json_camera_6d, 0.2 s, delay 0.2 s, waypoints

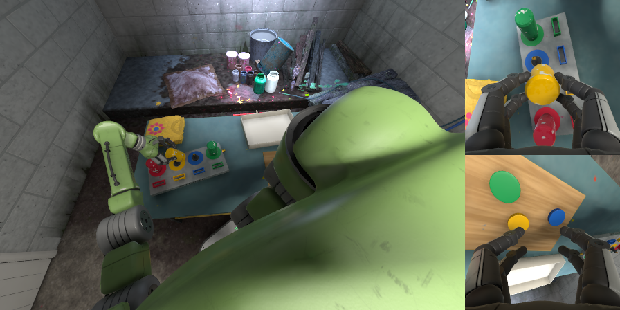R 342 42 754, -40 38 83, -83 24 -51, 57, tips 19 -36 146, 18 36 146, -18 36 146, -18 -36 146. L -285 -5 723, 44 25 86, 14 93 -34, 35, tips 19 25 146, 18 -26 146, -18 -26 146, -18 26 146. Base. Head -37 60. Camera 800, 0 -49 -87
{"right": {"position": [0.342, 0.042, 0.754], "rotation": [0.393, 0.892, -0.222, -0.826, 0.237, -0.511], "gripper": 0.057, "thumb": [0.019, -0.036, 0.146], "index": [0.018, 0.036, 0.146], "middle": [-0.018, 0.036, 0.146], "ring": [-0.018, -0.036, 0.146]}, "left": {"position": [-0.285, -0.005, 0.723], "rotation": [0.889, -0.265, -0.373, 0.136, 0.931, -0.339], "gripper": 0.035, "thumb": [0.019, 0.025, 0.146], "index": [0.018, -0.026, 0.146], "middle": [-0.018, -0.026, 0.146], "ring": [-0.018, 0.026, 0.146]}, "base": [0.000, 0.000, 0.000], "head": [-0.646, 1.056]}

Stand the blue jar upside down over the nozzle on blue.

{"right": {"position": [0.442, 0.072, 0.738], "rotation": [0.396, 0.812, -0.427, -0.900, 0.253, -0.355], "gripper": 0.058, "thumb": [0.019, -0.037, 0.147], "index": [0.018, 0.036, 0.146], "middle": [-0.018, 0.036, 0.146], "ring": [-0.018, -0.036, 0.147]}, "left": {"position": [-0.296, -0.011, 0.732], "rotation": [0.962, -0.200, -0.186, 0.109, 0.906, -0.408], "gripper": 0.019, "thumb": [0.018, 0.013, 0.142], "index": [0.019, -0.010, 0.141], "middle": [-0.017, -0.011, 0.141], "ring": [-0.017, 0.010, 0.141]}, "base": [0.000, 0.000, 0.000], "head": [-0.645, 1.056]}
